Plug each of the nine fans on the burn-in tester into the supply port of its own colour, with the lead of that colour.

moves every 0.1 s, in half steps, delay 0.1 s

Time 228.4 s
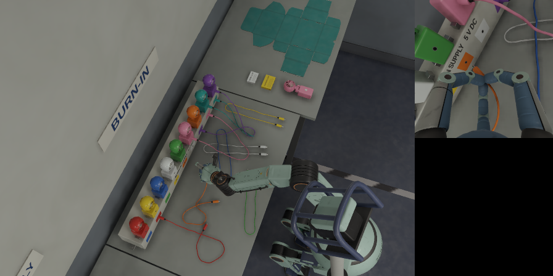C563 R477958443450563559569571484001t500494630i508504633m491504633e581870393

R476520518511472489500
R474524519509478491500
R472524517507484495500
R483516510504492498500
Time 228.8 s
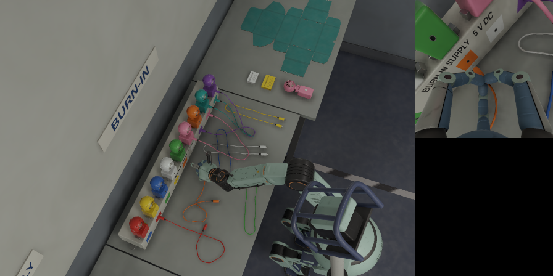C563 R472963447445563555574567498001t500494630i508504633m491504633e576873396

R494506503
hold
hold
hold
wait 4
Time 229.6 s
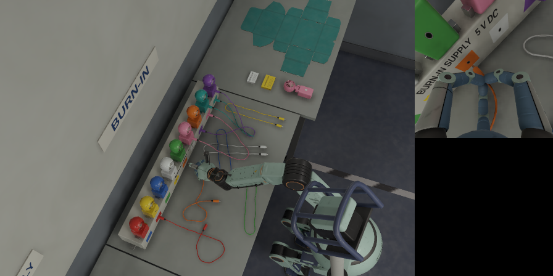C563 R471964447444562555574567499001t500494630i508504633m491504633e576874396

R492496503496498500500
R483492504494498499500
R483496504496498500500
R490504503
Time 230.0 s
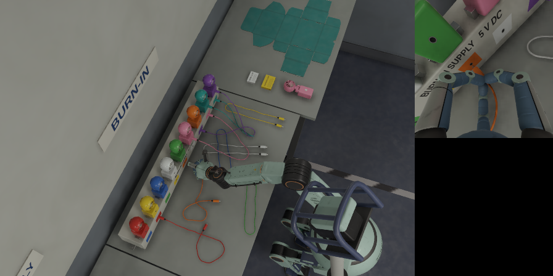C563 R469963448444564553574567498001t500494630i508504633m491504633e575875397

R494508503
R494506503
R492502503
R492498503
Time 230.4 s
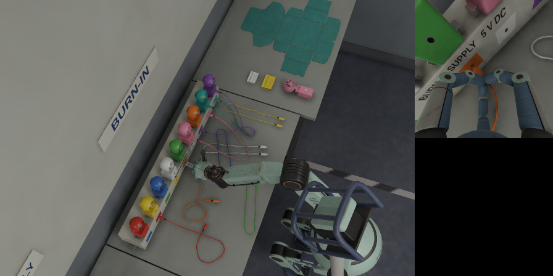C563 R467964448444564553574567498001t500494630i508504633m491504633e573876398

R492498503
R489498505t500507496m514493489
R487498507
R485498507
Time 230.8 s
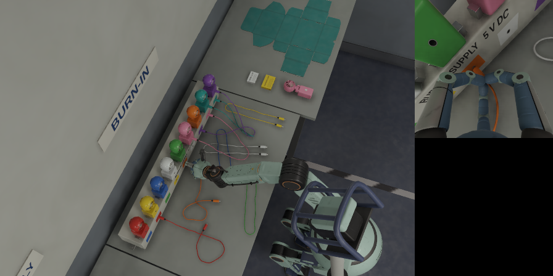C563 R466964449444564553574567498001t500495630i508505633m491505633e572877398

R485500507
R483500508
hold
hold
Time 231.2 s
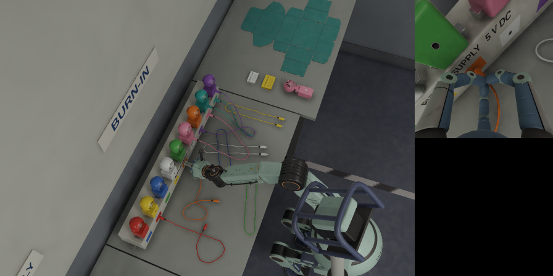C563 R465963449444564553574567498001t500496630i508506633m491506633e572878398

R496502504
R502502500
R506502499
R508500497
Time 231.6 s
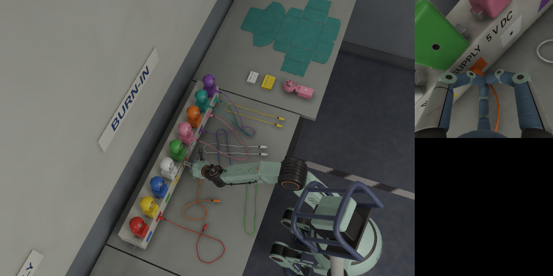C563 R465964449444564553574567498001t500494630i508505633m491504634e572877398

hold
R502500500
R500500500
Rt500505497i487493490m513494490
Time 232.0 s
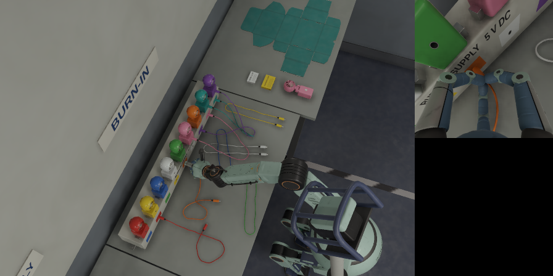C563 R465964449444564553574567498000t500494631i508504633m491504633e572877398

Rt500504498i489494492m511495492
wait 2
Rt500500499i494497494m506498494
Rt500492501i502502497m498502497
Rt500487503i508505499m493506499
Rt500488503i509506500m492507500
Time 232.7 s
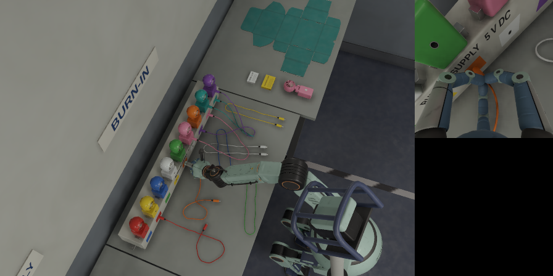C563 R465964449444564553574567498004t500490631i509504632m490504632e572877398

Rt500493501i508505501
Rm497502501
Ri501501500m499500500
hold
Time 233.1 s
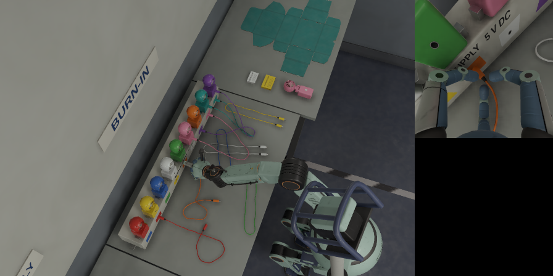C563 R466964449444564553574567498023t500481633i517510632m483510633e572877398

hold
R504496498
R517488488
R530478477498504500500
R531474475493514505500
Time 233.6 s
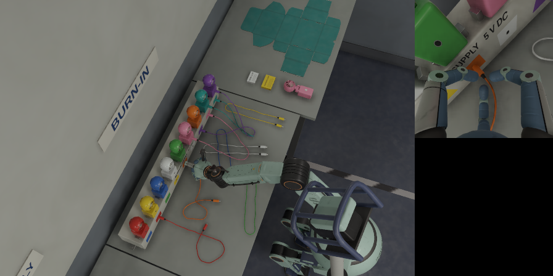C563 R470960446445564553574567496023t500481633i517510632m483510633e576874396

R525472476491526509500
R520476478489532511500
R519482476487532511500
R517486474487532511500
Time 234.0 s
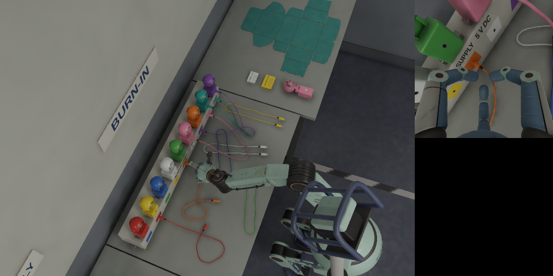C563 R475955441452565559564572474023t500481633i517510632m483510633e579871393

R513486471489532511500
R513488471489534511500
R513490471487534511500
R513492471487532509500
